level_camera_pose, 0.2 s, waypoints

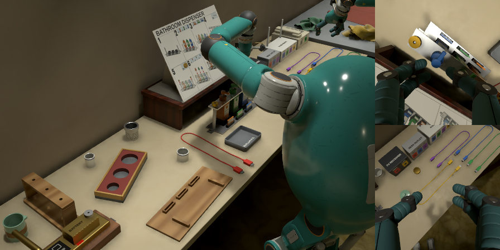R 609 666 1784, -10 82 56, 98 0 18, 50, tips 0 -34 146, 12 33 147, -12 33 147. L 236 789 1634, -1 100 6, -5 6 -100, 27, tips 0 22 145, 12 -25 147, -12 -19 145. Base. Camera 969, 0 54 84, 100 0 0
R652667696490582556598500518050t500500500i500500500m500500500 L559697659499600506495506400027t500500500i500500500m500500500 B500500500

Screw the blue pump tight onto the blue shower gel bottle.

L555691656500597524520524405049t500511500i500492499m500486501
